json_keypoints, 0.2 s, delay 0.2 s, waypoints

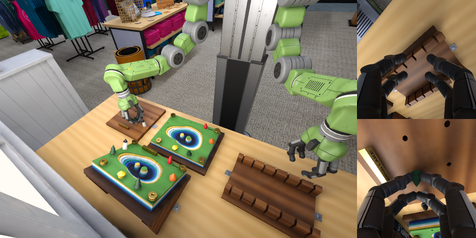R 536 -317 43, 5 17 -98, -97 25 0, 8, tips 19 -12 145, 18 12 146, -18 5 142, -18 -6 143. L 475 390 131, 0 -1 -100, 67 74 0, 34, tips 18 25 147, 18 -25 147, -18 -24 146, -18 24 146. Base. Camera 873 235 622, -55 -44 -71, -54 83 -10
{"right": {"points": [530.2, -337.4, 161.5, 549.3, -320.7, 43.4, 522.0, -313.7, 43.4], "thumb": [18.6, -11.7, 145.4], "index": [18.4, 12.5, 145.6], "middle": [-18.4, 4.6, 142.3], "ring": [-18.4, -5.9, 142.7]}, "left": {"points": [474.6, 390.2, 251.0, 492.5, 409.4, 130.9, 456.6, 369.7, 131.1], "thumb": [18.1, 24.6, 146.5], "index": [18.4, -24.9, 146.6], "middle": [-18.4, -24.2, 146.2], "ring": [-18.4, 24.2, 146.5]}, "base": [0.0, 0.0, 0.000]}

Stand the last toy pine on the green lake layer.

{"right": {"points": [530.3, -337.4, 163.8, 545.4, -319.9, 45.7, 526.1, -314.7, 45.6], "thumb": [18.6, -5.7, 142.9], "index": [18.4, 2.0, 141.6], "middle": [-18.4, 2.6, 142.3], "ring": [-18.4, -3.4, 142.2]}, "left": {"points": [475.2, 390.2, 251.1, 492.7, 408.8, 130.8, 456.6, 369.8, 131.3], "thumb": [18.5, 24.9, 146.5], "index": [18.4, -24.1, 146.7], "middle": [-18.4, -23.8, 146.2], "ring": [-18.4, 24.3, 146.4]}, "base": [-0.1, -0.4, 0.000]}
